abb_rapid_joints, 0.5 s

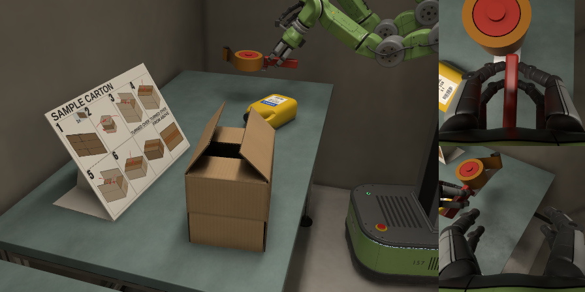R joints 19 -20 64 92 67 -117 103, 563 -242 260, 70 26 -67, 34 -94 0, 109, tips 18 -63 147, 18 62 147, -18 62 147, -18 -62 147. L joints -27 4 49 67 23 -104 140, 629 -29 164, 57 -9 -82, -13 -99 2, 15, tips 18 15 145, 18 -16 145, -18 -16 145, -18 15 145. Torso joints 662. Base. Camera 686 1601 651, 9 -88 -47, -100 -9 -1
T_ROB_R: MoveAbsJ [19.5,-19.7,63.8,92.1,67.4,-116.6,102.8], vmax, fine, tool0;
T_ROB_R: g_MoveTo 108.9;
T_ROB_R: Set_thumb [18.1,-62.8,146.9];
T_ROB_R: Set_index [18.4,62.1,146.9];
T_ROB_R: Set_middle [-18.4,62.3,146.6];
T_ROB_R: Set_ring [-18.4,-61.8,147.1];
T_ROB_L: MoveAbsJ [-26.6,4.4,48.7,67.0,22.8,-104.0,139.5], vmax, fine, tool0;
T_ROB_L: g_MoveTo 15.2;
T_ROB_L: Set_thumb [18.0,15.2,145.2];
T_ROB_L: Set_index [18.4,-16.0,145.4];
T_ROB_L: Set_middle [-18.4,-16.1,145.5];
T_ROB_L: Set_ring [-18.4,14.9,144.8];
Set_torso [662.0];
Set_base [0.0,0.0,0.0];

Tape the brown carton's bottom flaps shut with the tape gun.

T_ROB_R: MoveAbsJ [19.5,-19.7,63.7,92.2,67.2,-116.5,102.8], vmax, fine, tool0;
T_ROB_R: g_MoveTo 109.2;
T_ROB_R: Set_index [18.4,62.4,146.8];
T_ROB_R: Set_middle [-18.4,62.5,146.5];
T_ROB_R: Set_ring [-18.4,-62.1,147.0];
T_ROB_L: MoveAbsJ [-8.3,-14.4,59.2,85.8,38.8,-108.2,121.0], vmax, fine, tool0;
T_ROB_L: g_MoveTo 0.0;
T_ROB_L: Set_thumb [18.1,-12.6,129.5];
T_ROB_L: Set_index [18.4,23.6,120.3];
T_ROB_L: Set_middle [-18.4,25.2,118.9];
T_ROB_L: Set_ring [-18.4,-24.0,119.6];
Set_base [0.1,0.1,0.0];
